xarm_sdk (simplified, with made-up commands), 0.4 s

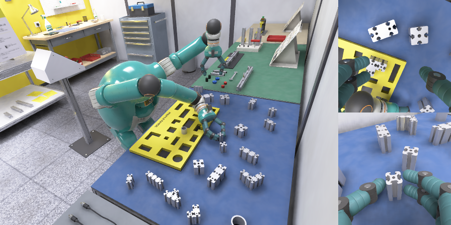R 631 44 32, 86 -30 -42, -32 -95 3, 23, tips 0 -21 145, 12 19 146, -12 20 146. L 421 286 210, -1 0 -100, 84 54 -1, 67, tips 0 43 145, 12 -41 147, -12 -41 147. Base. Camera 1031 -585 655, -64 55 -55, 70 71 -11
right.set_servo_cartesian([631.2, 44.3, 32.2, 176.4, -65.3, -15.5])
right.set_gripper_position(154)
right.move_thumb(0.0, -20.7, 145.3)
right.move_index(11.5, 19.0, 146.0)
right.move_middle(-11.5, 19.6, 146.4)
left.set_servo_cartesian([421.5, 286.0, 210.1, -179.6, 0.0, 122.7])
left.set_gripper_position(450)
left.move_thumb(0.0, 42.6, 145.5)
left.move_index(11.5, -41.4, 146.5)
left.move_middle(-11.5, -41.2, 146.5)
base.move(0.0, 0.0, 0.0)

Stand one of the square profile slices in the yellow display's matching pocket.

right.set_servo_cartesian([633.4, 43.5, 34.7, 179.4, -51.7, -13.5])
right.set_gripper_position(189)
right.move_thumb(0.0, -23.5, 145.3)
right.move_index(11.5, 21.2, 146.0)
right.move_middle(-11.5, 21.7, 146.4)
left.set_servo_cartesian([421.5, 285.6, 210.3, -179.6, 0.0, 122.7])
left.set_gripper_position(452)
left.move_thumb(0.0, 43.3, 145.4)
left.move_index(11.5, -41.7, 146.5)
left.move_middle(-11.5, -41.8, 146.5)
